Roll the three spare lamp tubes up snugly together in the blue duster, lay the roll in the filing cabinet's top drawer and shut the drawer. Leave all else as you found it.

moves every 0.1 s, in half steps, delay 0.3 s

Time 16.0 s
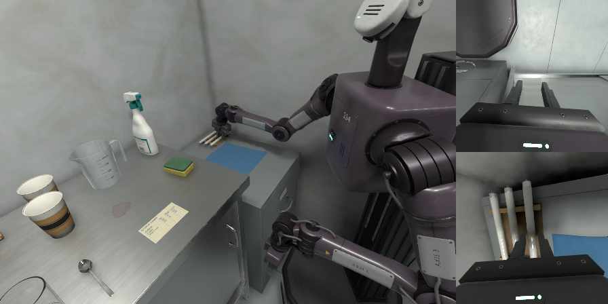C533 R469668552483594528577531445026e551624482 L517697358483598494441485420040e597639305

R501498498500500500497
hold
R502498497500500500497
hold
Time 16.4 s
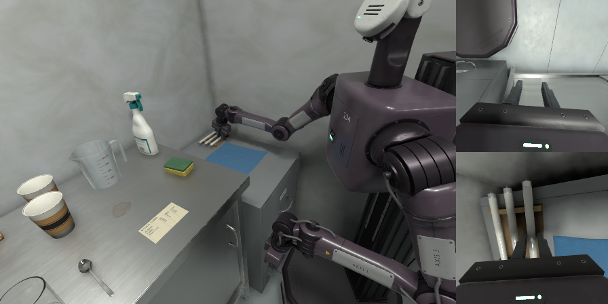C533 R469669553483595528578530445019e551624483 L517697358483598494441485420040e597639305

R501498498500500500497
R501498498
hold
hold
R505486496
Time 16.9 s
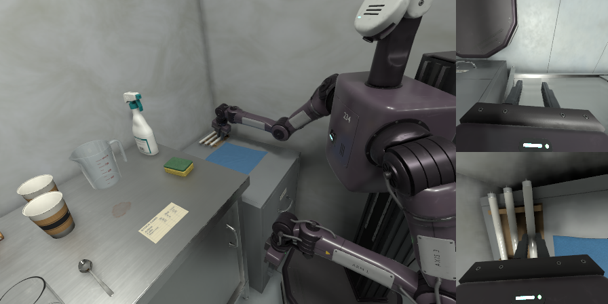C533 R469669553483595528578530445016e551624483 L517697358483598494441485420040e597639305

R506472492
R506462477498500499500 L501500498
R507460459498498496500
R502474428496496492500
R495494400491496489500
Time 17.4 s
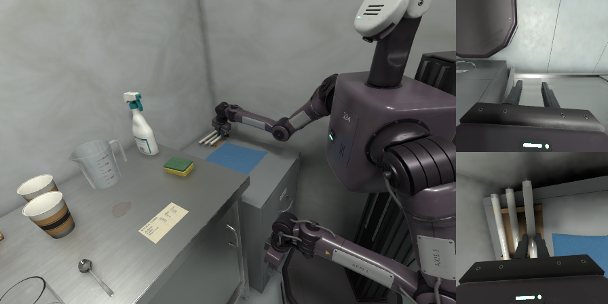C533 R470665551483595527578530444016e551624483 L517697358483598494441485420040e597639305

R492504391490496486500
R492504391492496487500
R494506395492496487500
R497510404489496487500
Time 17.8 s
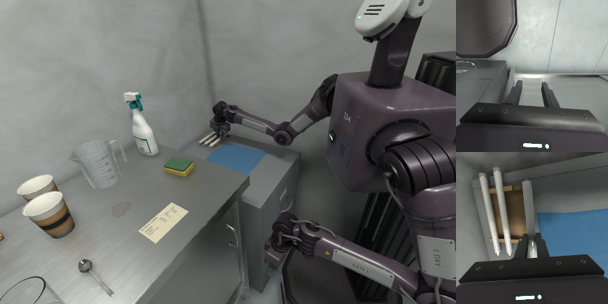C533 R469662534489597523581522445016e552628478 L517698358483598494441485420040e597639305

R500524434491498489500
R504536466494498491500
R506534487495500494500
R506524495495500497506
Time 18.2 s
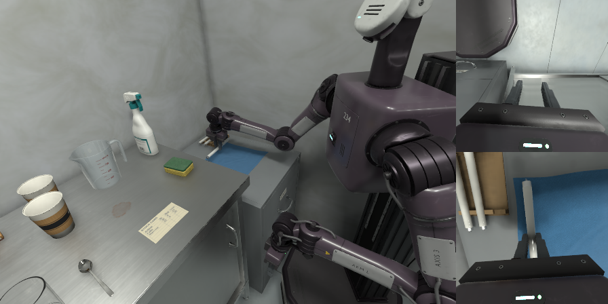C533 R468664513498599516584511447016e551631471 L517698358483598494441485420040e597639305

R504512498498500499500
R503506500
hold
hold
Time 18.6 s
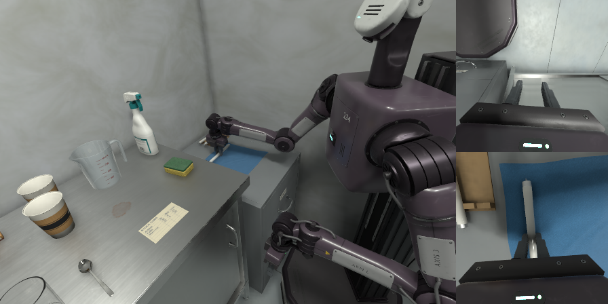C533 R469671510502599513584505447016e551631470 L517698358483598494441485420040e597639305

hold
hold
hold
R503488500
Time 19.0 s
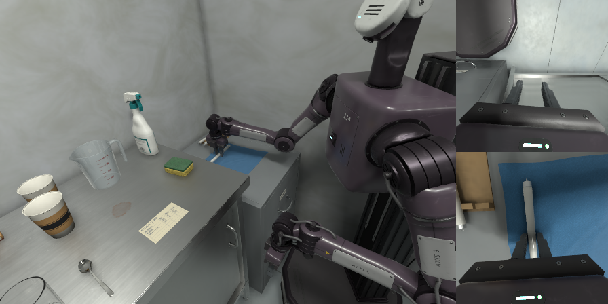C533 R469671510502599513584505447022e551631470 L517698358483598494441485420040e597639305

R503474500502500501504
R501458513502500504500
R498450533504500508500
R495452565507500517500
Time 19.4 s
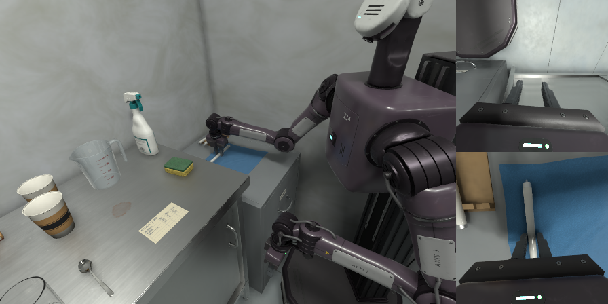C533 R469670510502599513584505447022e551631470 L517698358483598494441485420040e597639305

R492460590510502524500
R491468599513502524500
R488474602515504523500
R488486602517506522500
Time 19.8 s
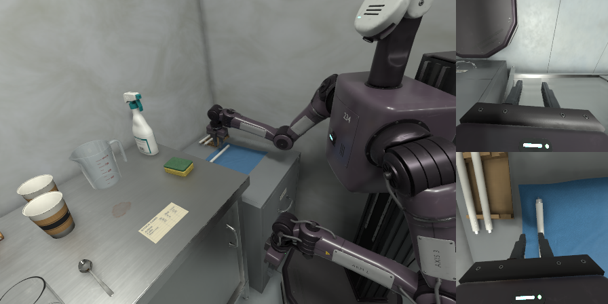C533 R468660521493598517583515447026e550630472 L517698358483598494441485420040e597639305

R491496599518506520500
R494498577516506516500e503492517
R497498549512504511500e501496508
R499498522
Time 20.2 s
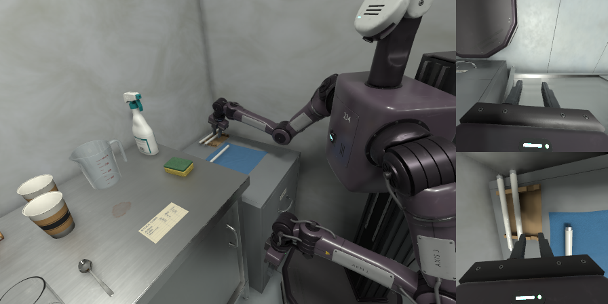C533 R465656544477593528577535447026e551627479 L517698358483598494441485420040e597639305

hold
R502498497502500501500
hold
hold
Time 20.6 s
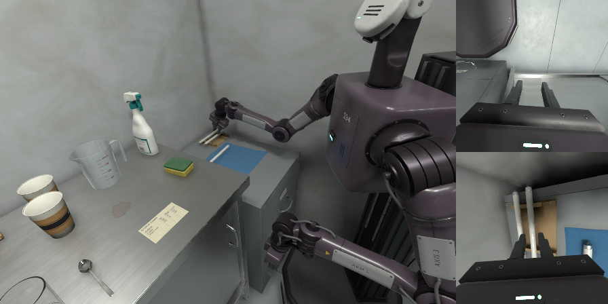C533 R464656554472590535574543448026e551625482 L517698358483598494441485420040e597639305

R500504500
R498512503
R494522508
R490530510
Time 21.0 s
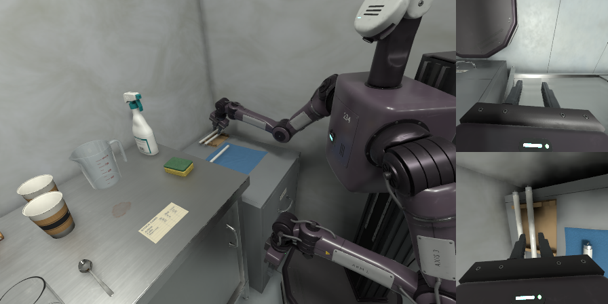C533 R464657553472589535573544448026e552626482 L517698358483598494441485420040e597639305

R491534513
R491534513
R494524508500500500500
R498514503500500500497
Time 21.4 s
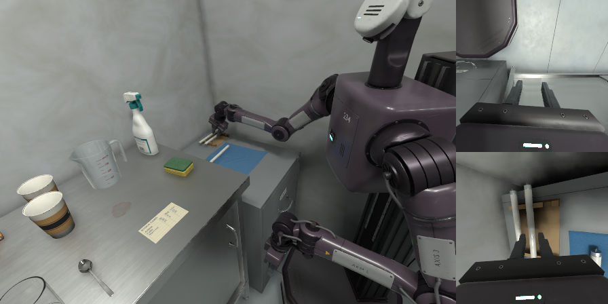C533 R462663556472589535573544448026e550624482 L517698358483598494441485420040e597639305

R499506502500500500496
R499504502
R500500500
hold
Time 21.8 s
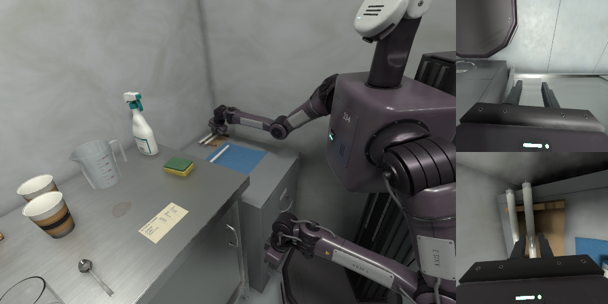C533 R461669558472589535574543448026e548622484 L517698358483598494441485420040e597639305

hold
R501498498500500500497
hold
R501496498500500500497
